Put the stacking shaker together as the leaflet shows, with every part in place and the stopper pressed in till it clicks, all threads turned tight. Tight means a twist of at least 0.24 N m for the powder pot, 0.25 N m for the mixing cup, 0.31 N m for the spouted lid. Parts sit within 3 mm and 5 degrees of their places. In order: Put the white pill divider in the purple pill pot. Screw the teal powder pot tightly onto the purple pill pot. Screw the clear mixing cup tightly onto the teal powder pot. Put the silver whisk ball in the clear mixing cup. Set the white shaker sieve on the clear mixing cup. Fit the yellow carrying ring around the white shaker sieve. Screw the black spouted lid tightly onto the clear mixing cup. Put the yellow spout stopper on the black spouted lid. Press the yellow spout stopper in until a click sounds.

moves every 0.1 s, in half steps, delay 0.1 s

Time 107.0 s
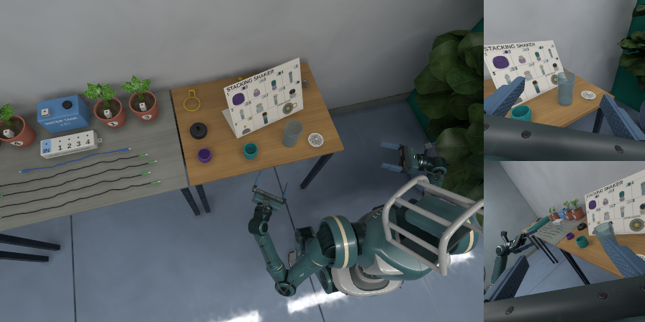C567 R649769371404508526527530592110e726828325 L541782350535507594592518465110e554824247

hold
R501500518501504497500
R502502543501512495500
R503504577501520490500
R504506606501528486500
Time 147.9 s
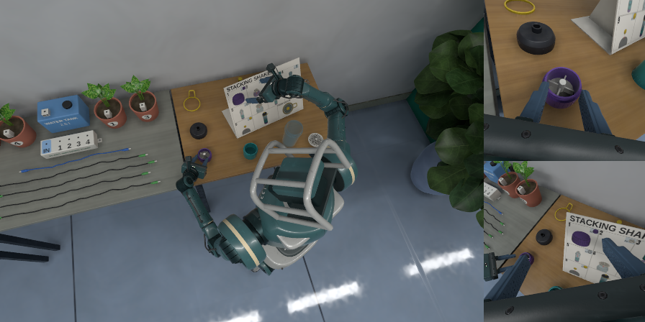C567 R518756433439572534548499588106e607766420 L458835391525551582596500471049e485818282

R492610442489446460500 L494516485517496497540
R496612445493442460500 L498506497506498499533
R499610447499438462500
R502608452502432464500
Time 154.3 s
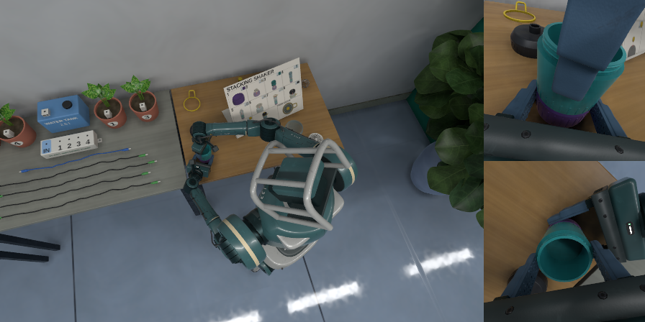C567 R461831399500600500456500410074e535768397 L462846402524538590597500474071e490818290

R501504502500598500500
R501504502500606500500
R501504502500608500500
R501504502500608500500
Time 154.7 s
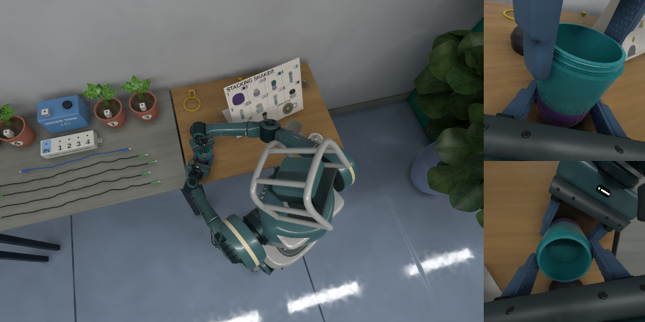C567 R461831399500600500407500464074e535770396 L462846402524538590597500474071e490818290

R503504501500608500500e503516494
R503504501500608500500
R503504501498610501500
R503504501498610501500
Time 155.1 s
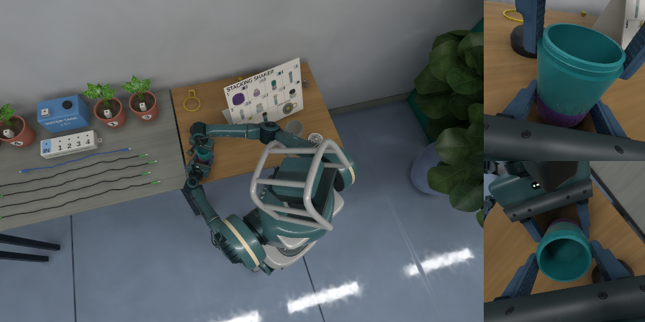C567 R461831399500600500409500542074e535772395 L462846402524538590597500474071e490818290

R503504501500608500500
R503504501500608500500
R503504501500610500500e501518490
R502504499500608500500
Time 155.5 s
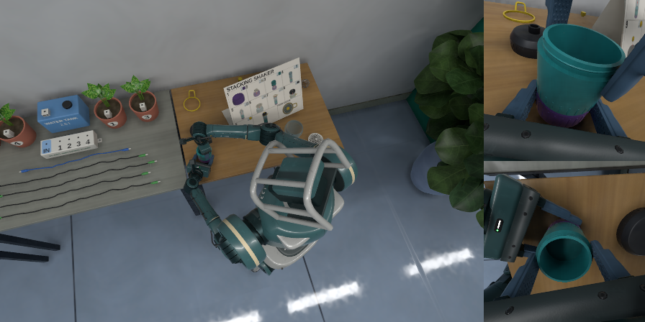C567 R461831399500600500457500591074e535774394 L462846402524537590597501474071e490818290

R502504499500608500500 L497500499
R502504499500608500500
R502504499498608501500
R502504499498608501500
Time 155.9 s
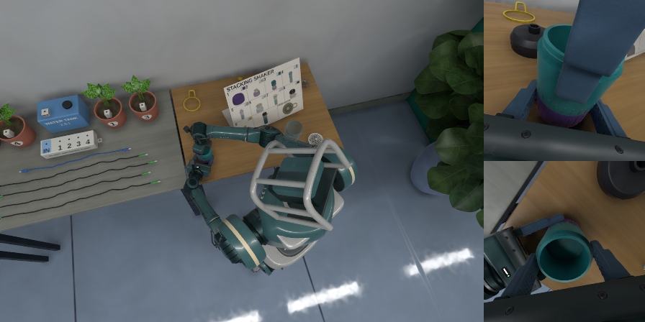C567 R461831399500600501544500590074e535776392 L462846402524537590597501474071e490818290

R501504497497608499500
R501504497497608499500e500502496
R501504497498610501500e502498503
R501504497498608501500
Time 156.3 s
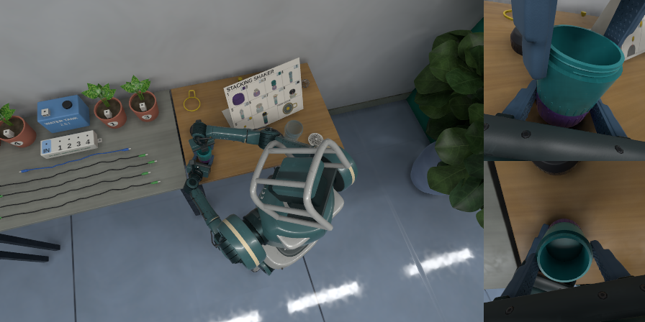C567 R461832399500600500595500531074e535778390 L462846402524538590597501474071e490818290

R501504497498608501500
R499504498498608501500e502504499
R499504498498608501500
R500504500498608501500e502500503
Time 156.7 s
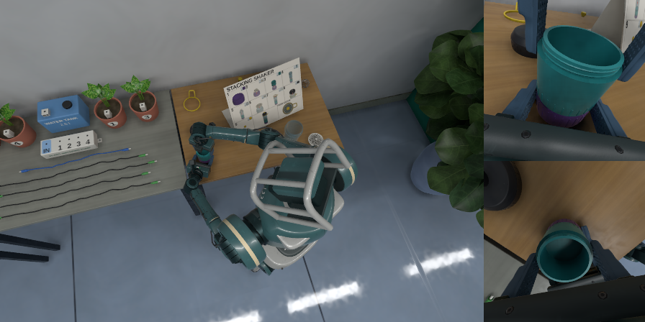C567 R461832399501600500589499454074e535778390 L462846402524537590597501474071e490818290

R500504500501606502500
R500504500501586502500
R500504500501562502500
R500504500500534500500
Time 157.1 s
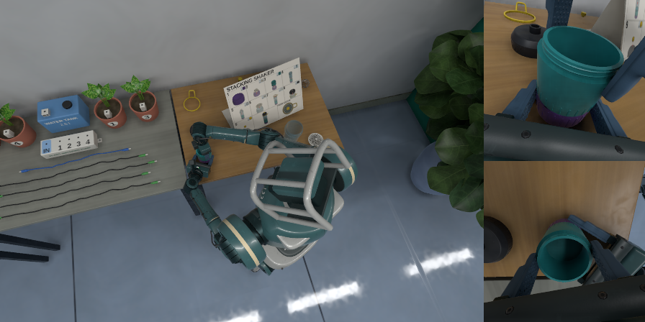C567 R461832399500600500539500408074e535778389 L462846402524537590597500474071e490818290

hold
hold
R500504500501500502530
hold
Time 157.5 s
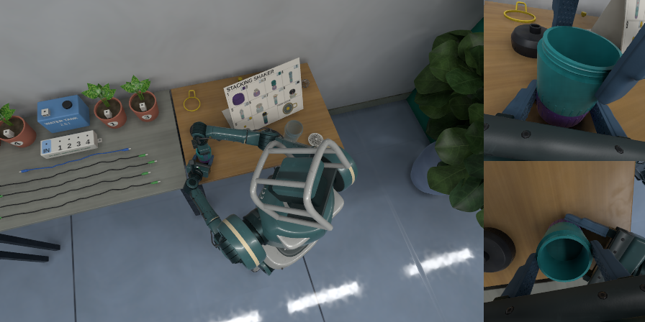C567 R461832399500600500531500405074e534778389 L462846402524537590597500474071e490818290

hold
hold
hold
hold
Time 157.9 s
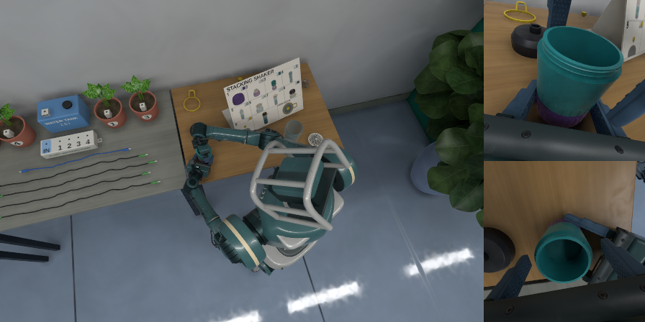C567 R461832399500600500531500405104e535779389 L462846402524538590597500474071e490818290

R500500500500496500500
R500500500500476500500
R502500499500454500500
R502500499502430499500
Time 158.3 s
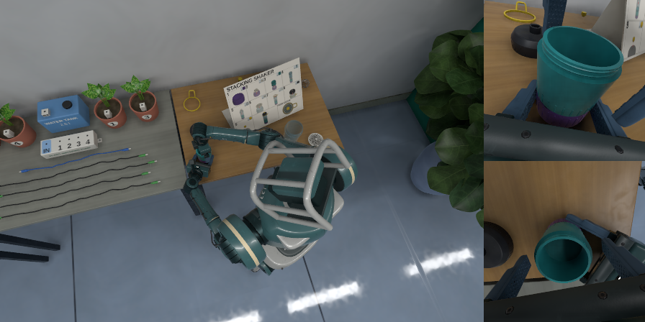C567 R461832399500600500542500409104e535779389 L462846402524538590597500474071e490818290

R502500499502412499500
R499500498500404500500
R500500500499402498500
R500500500500404500500
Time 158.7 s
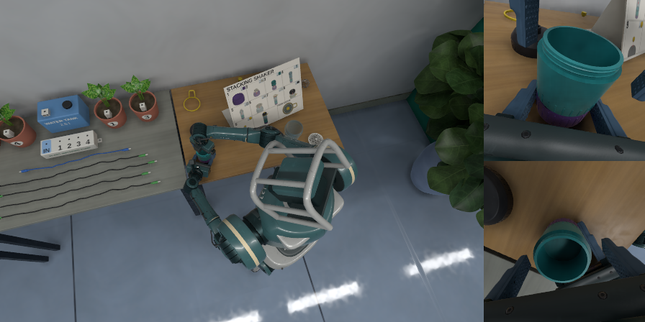C567 R461832399500600500588500453104e535777391 L462846402524538590597500474071e490818290

R502500499500404500500
R503498501500404500500
R500498500500402500500
R500500500500402500500
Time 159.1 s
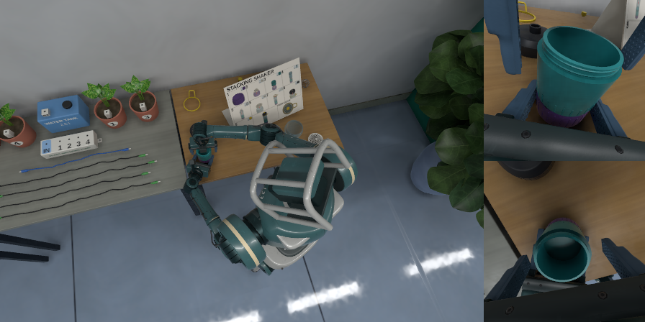C567 R461832399500600500597500523104e536775394 L462846402524538590597500474071e490818290

R501500502502404499500
R501500502502404499500
R500500500500404500500e501496502
R500500500500404500500
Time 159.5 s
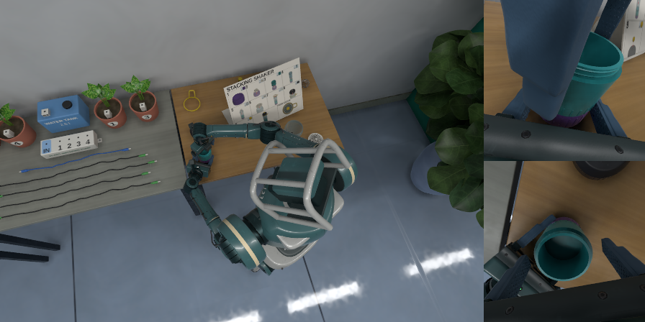C567 R461832399500600500565500576104e536772395 L462846402524538590597500474071e490818290

R500502500500406500500
R501500502500422500500
R501500502500444500500
R500500500500468500500
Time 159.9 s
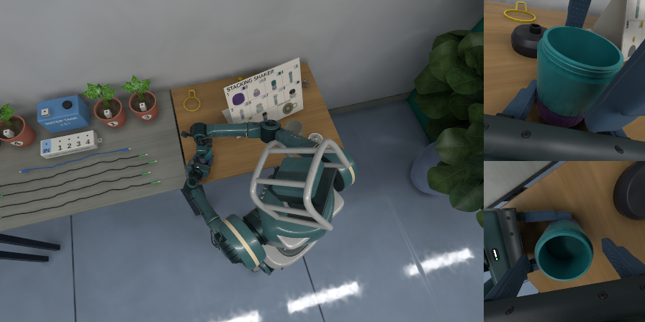C567 R461832399500600500499500600104e536771396 L462846402524538590597500474071e490818290

hold
hold
R499500498500500500462
hold
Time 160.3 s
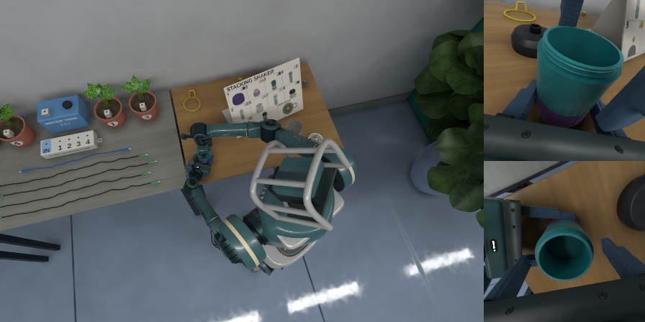C567 R461832399500600500490500599104e536770396 L462846402524538590597500474071e490818290

hold
hold
hold
hold
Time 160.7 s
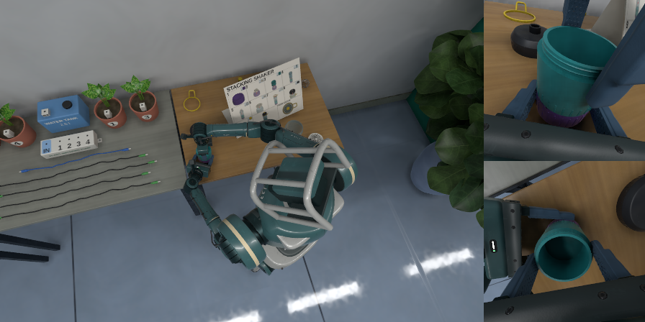C567 R461832399500600500490500599075e536770396 L462846402524537590597500474071e490818290

R499500498500504500500
R499500498500524500500
R500500500498548501490
R502500499498568501500
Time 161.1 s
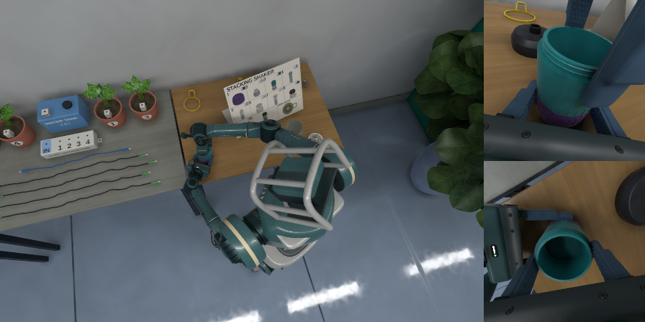C567 R461832399500600500502500600074e535770396 L462846402524537590597500474071e490818290

R502500499498584501500
R499500498500592500500
R499500498500592500500
R500500500498592501500e498516492
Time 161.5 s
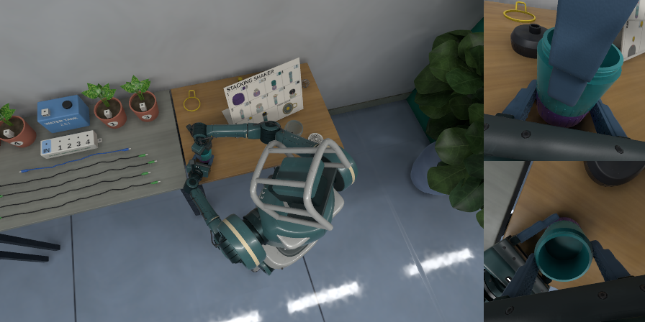C567 R461833399500600501560500580074e536772395 L462846402524538590597500474071e490818290

R500500500498592501500
R500500500498590501500
R500500500500592500500
R500500500500592500500
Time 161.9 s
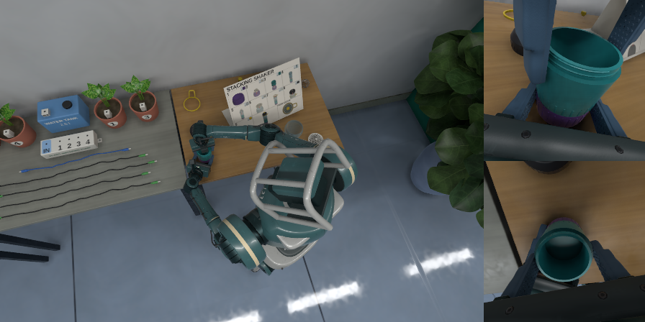C567 R461833399500600500597500525074e535774393 L462846402524538589597501474071e490818290

R500500500500590500500
R500500500498584501500
R500500500498576501500
R501500502500566500500
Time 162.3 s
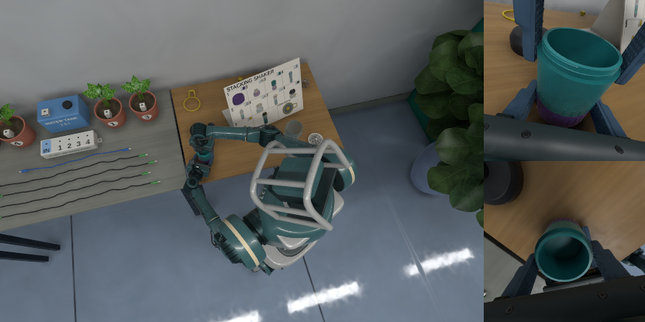C567 R461833399500600500595500469074e535776392 L462846402524538589596501473071e490818290

R501500502500556500500
R500500500500546500500
R502500499500538500500
R502500499500524500500
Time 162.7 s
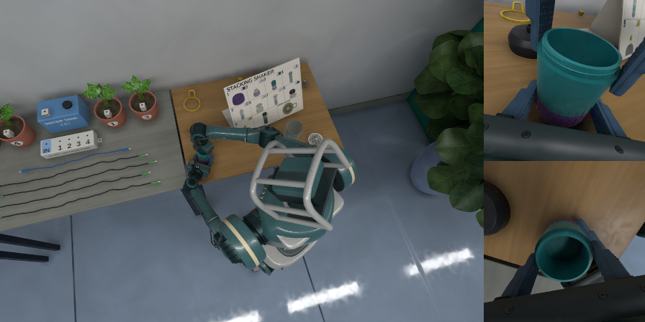C567 R461833399500600500576500435074e535776391 L462846402526538589596501472071e489818290

R501500502500516500500
hold
hold
R500500500500508500536
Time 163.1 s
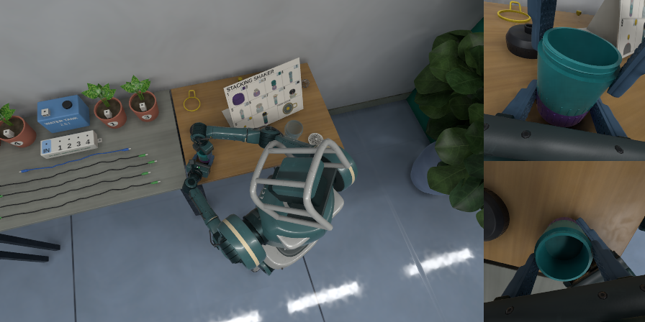C567 R461833399500600500570500429074e535777391 L462846402528537589595501470071e489818290

hold
hold
hold
R500500500
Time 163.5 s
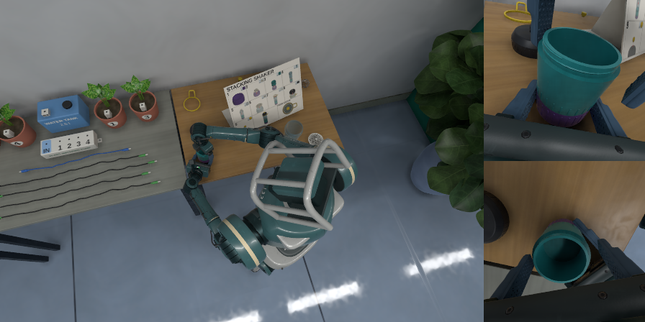C567 R461833399500600500568500427098e535777391 L461846402524537590597500474071e490818290

hold
R500498500
R500490500
R503478501500498500500
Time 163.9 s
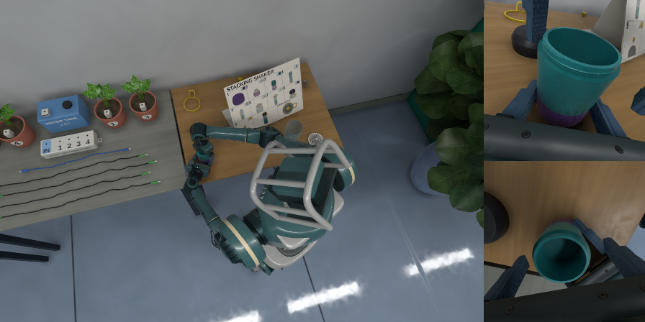C567 R461832399500600500568500427110e535777391 L462846402524537590597500474071e490818290

R513462506500482500500
R529450513502464499500
R553450524502436499500e549504548
R575456533502410499500
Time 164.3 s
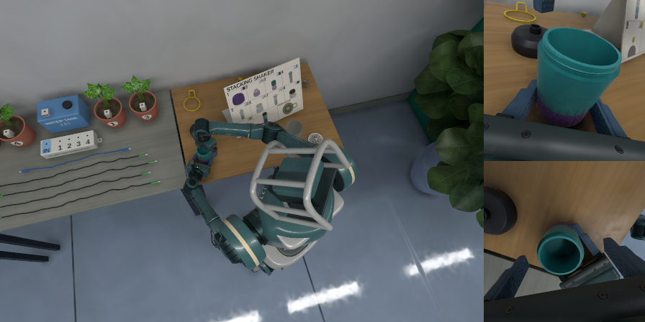C567 R464825400500600500577500436110e538776396 L462846402524537590597500474071e490818290

R584462537501398497500
R584462537502396499500
R585462534502396499500e585466566
R589460534502396499500
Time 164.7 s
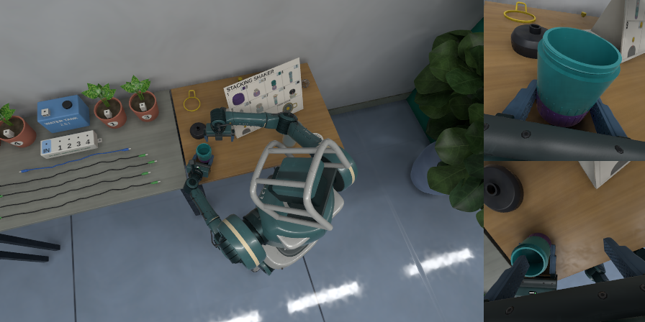C567 R483815408499600502599501513110e554775409 L462846402524537590597500474071e490818290

R592458532502398499500
R596456530502398499500e600454546
R599454528500398500500e604446539
R602456524500398500500
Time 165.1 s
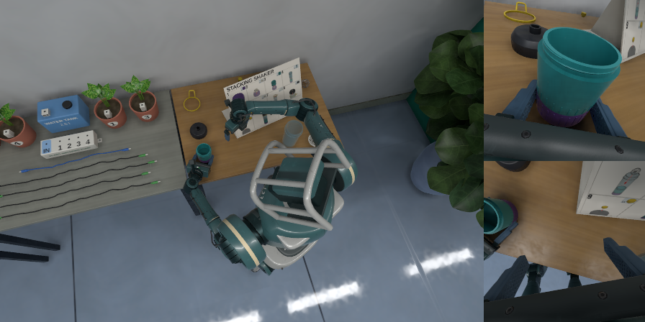C567 R503805415497600503562500578110e575766421 L462846402524537590597500474071e490818290

R607464521500400500500
R612474518499404498500
R615486514499410498500
R619496514499412498500
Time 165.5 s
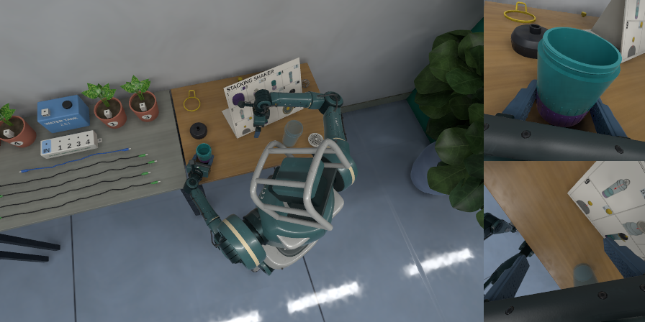C567 R527798419496600500494500600110e599759424 L462846402524537590597500474071e490818290

R621506513501416497500
R620512511501420497500
R619518510500422496500
R614522510502426496500
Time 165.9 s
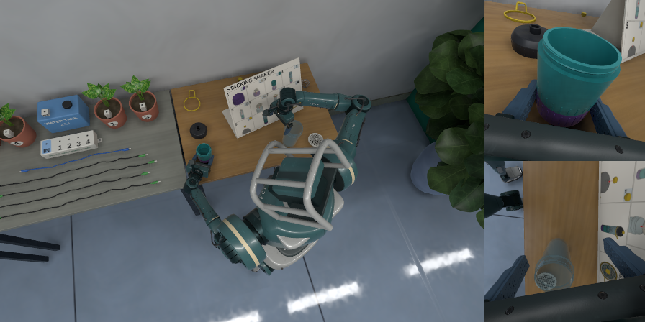C567 R553800421498600499437500578110e625753417 L462846402524537590597500474071e490818290

R595520508503440498500
R570514506502456499500
R537508504501476497500
R510504501499492498500
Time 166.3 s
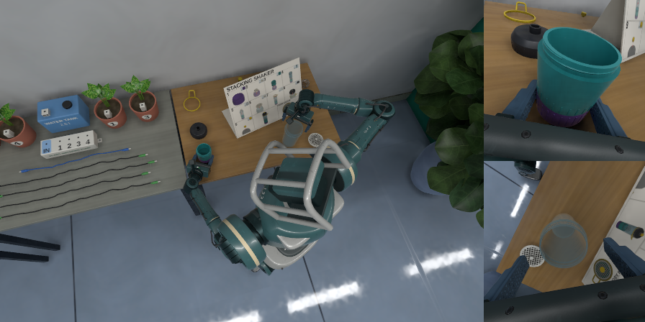C567 R572803423500600500412500547110e643746405 L462846402524537590597500474071e490818290

R500502500
hold
R500502500
R499516503502500499500
R499532505
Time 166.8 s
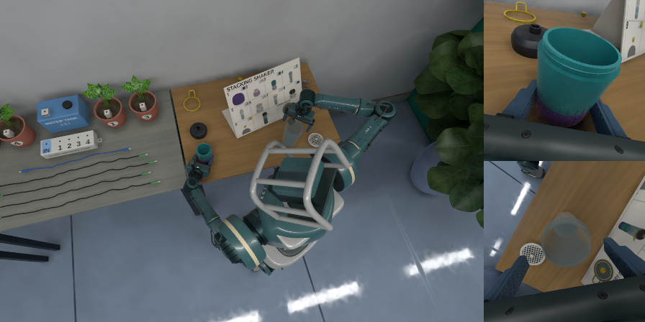C567 R572804423500600500411500546110e644745404 L462846402524537590597500474071e490818290

R499544505
R500548504
R501538502
R500520500
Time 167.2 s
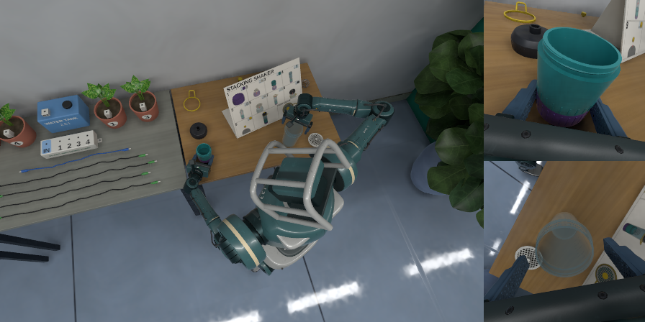C567 R572812424500600500411500546110e643747405 L462846402524537590597500474071e490818290

R500508500
hold
hold
R500500500
R500500500500500500464
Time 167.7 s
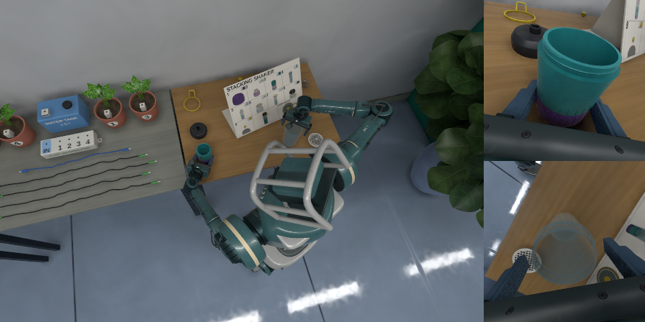C567 R572815424500600500411500546110e643748405 L462846402524537590597500474071e490818290

hold
hold
hold
hold
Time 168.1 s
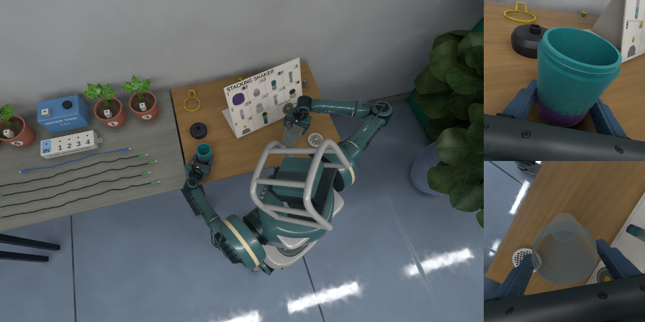C567 R572815424500600500411500546086e643748405 L462846402524537590597500474071e490818290

hold
R500498500
R500490500
R496482500500498500500
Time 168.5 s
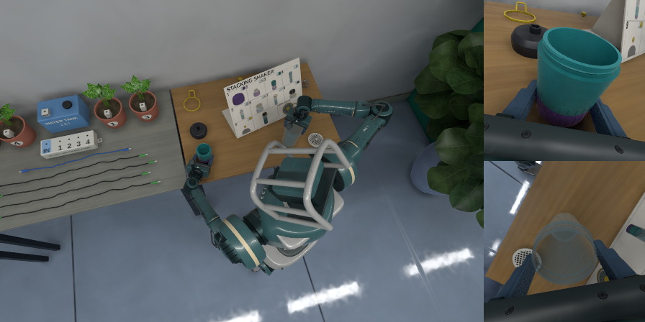C567 R572815424500600500411500546083e643748405 L462846402524537590597500474071e490818290

R475474496500490500500
R447468492500482500500
R416464486500470500500
R395462482500462500500
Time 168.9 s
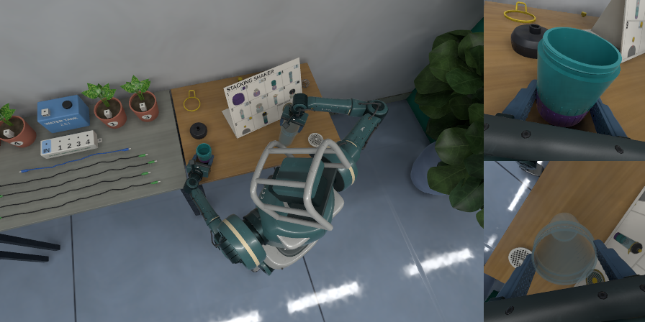C567 R566810423500600500408500539083e639750408 L462846402524537590597500474071e490818290

R385460481500458500500
R385460481500458500500
R387460480501458502500
R388458479501456502500e379492531
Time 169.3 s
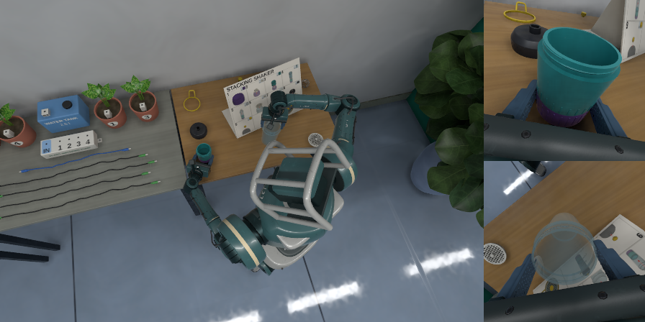C567 R540800419501600500400501506083e616758420 L462846402524537590597500474071e490818290

R387456477500454500500e382472524
R387454477500454500500e384454516
R389452476501452502500e390450506
R391452475501450502500e391438496
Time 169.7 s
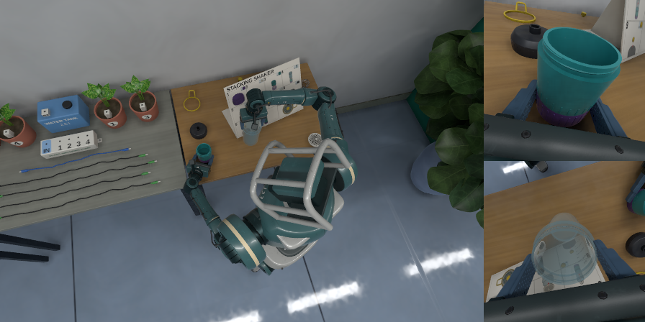C567 R515791414501600500404501472083e590753426 L462846402524537590597500474071e490818290

R388462475500448500500e391450484
R385472477501446502500e390468474
R380486477501442502500
R380500480500440500500
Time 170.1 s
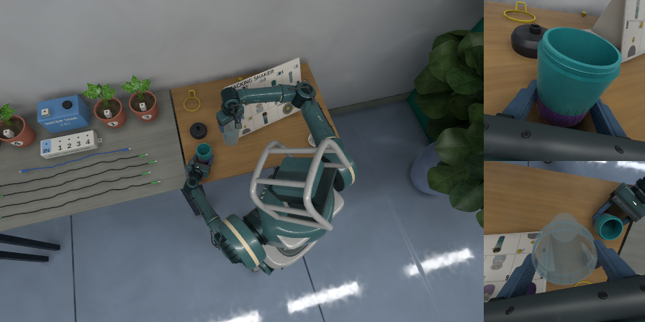C567 R490783409500600500423500436083e566742422 L462846402524537590597500474071e490818290

R382512480500438500500
R389522484499440503500
R407522487499448503500
R435520491501462502500
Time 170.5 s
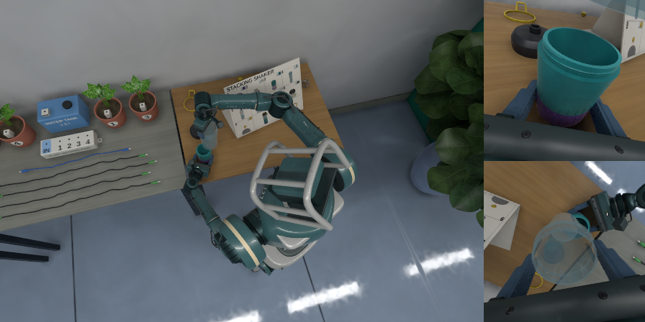C567 R466786405501600499458500409083e542741409 L462846402524537590597500474071e490818290

R466512497501480502500
R489506502
hold
hold
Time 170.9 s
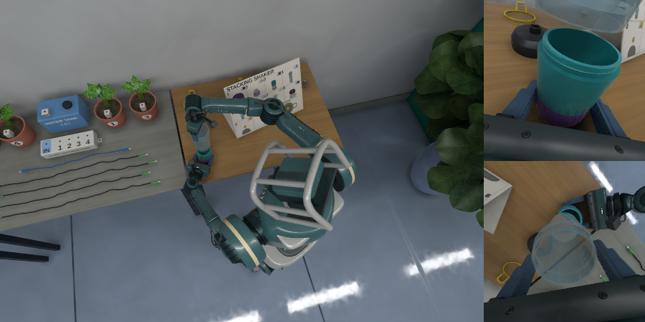C567 R459788404500600500471500404083e534741402 L462846402524537590597500474071e490818290

R504502491
R505504481
R506508478
R504512484
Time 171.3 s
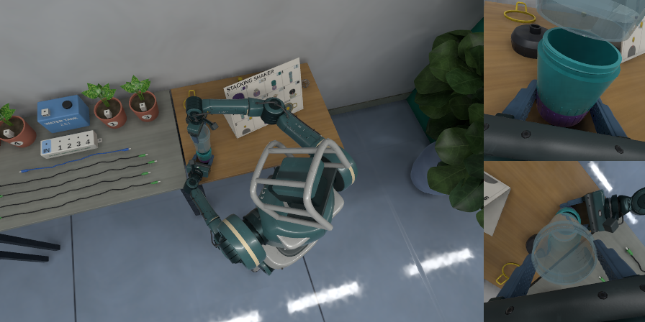C567 R460789401500600500470500404083e534741403 L462846402524537590597500474071e490818290

R504518491
R501520497
R500518500
R500514500500504500500
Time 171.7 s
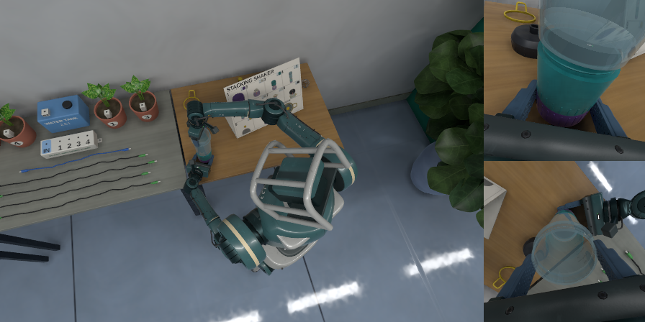C567 R460793400500600500470500405083e535743403 L462846402524537590597500474071e490818290

R500508500500524500500
R501504502500548500500
R501504502502574499500
R501504502502592499500
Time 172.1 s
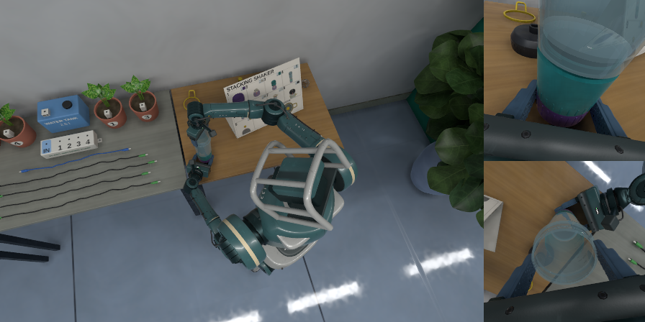C567 R460794399500600499454499411083e535744403 L462846402524537590597500474071e490818290

R501504502500602500500
R501504502500604500500
R501504502500604500500
R501504502500604500500
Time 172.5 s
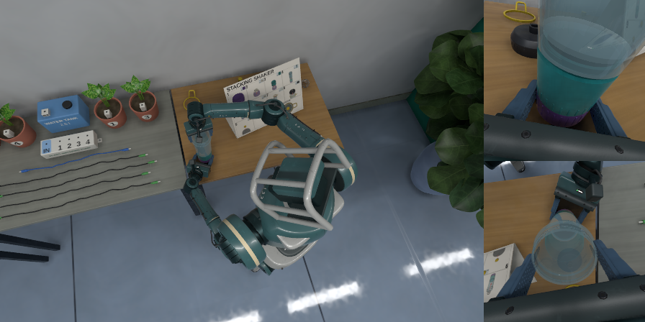C567 R460794399500600500404500473083e535744403 L462846402524538590597500474071e490818290

R501504502500604500500
R501504502500604500500
R501504502500604500500
R501504502500604500500e500510500
